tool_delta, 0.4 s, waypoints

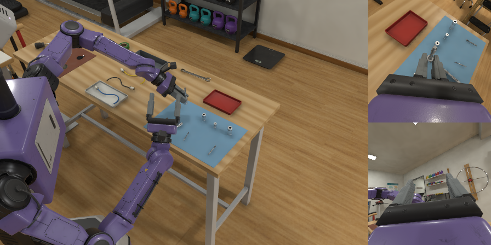R -88 748 886, 10 -66 74, 99 0 -14, 80. L -29 940 1106, 73 66 -15, -19 -1 -98, 16. Camera 1030, -2 70 71, 100 3 0

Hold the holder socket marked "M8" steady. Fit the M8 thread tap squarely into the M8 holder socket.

R500501501500501499500 L463472542515501488484
